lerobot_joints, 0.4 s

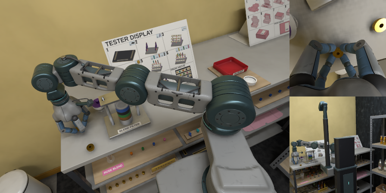R joints 14 -77 75 15 -35 90 -25, 421 458 23, 0 0 -100, -56 83 0, 22, tips 0 -20 157, 21 0 157, 0 21 157, -21 0 157. Torso joints 573. Base. Camera -35 208 553, 72 -7 -69, -20 -97 -11
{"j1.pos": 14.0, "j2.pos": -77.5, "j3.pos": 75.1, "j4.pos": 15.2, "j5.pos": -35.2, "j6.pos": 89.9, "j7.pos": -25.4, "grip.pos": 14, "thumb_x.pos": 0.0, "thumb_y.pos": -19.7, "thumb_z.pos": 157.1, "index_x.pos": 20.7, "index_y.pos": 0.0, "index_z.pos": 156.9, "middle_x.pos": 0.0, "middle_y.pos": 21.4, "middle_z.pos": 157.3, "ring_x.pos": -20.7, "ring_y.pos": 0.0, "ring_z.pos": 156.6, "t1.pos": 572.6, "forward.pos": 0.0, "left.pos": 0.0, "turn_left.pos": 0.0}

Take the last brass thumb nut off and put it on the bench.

{"j1.pos": 14.7, "j2.pos": -78.1, "j3.pos": 77.0, "j4.pos": 12.9, "j5.pos": -35.4, "j6.pos": 89.8, "j7.pos": -25.2, "grip.pos": 5, "thumb_x.pos": 0.0, "thumb_y.pos": -12.7, "thumb_z.pos": 154.0, "index_x.pos": 9.7, "index_y.pos": -2.0, "index_z.pos": 151.9, "middle_x.pos": -1.0, "middle_y.pos": 9.2, "middle_z.pos": 152.2, "ring_x.pos": -9.6, "ring_y.pos": -2.0, "ring_z.pos": 151.5, "t1.pos": 572.7, "forward.pos": 0.1, "left.pos": 0.0, "turn_left.pos": 0.0}
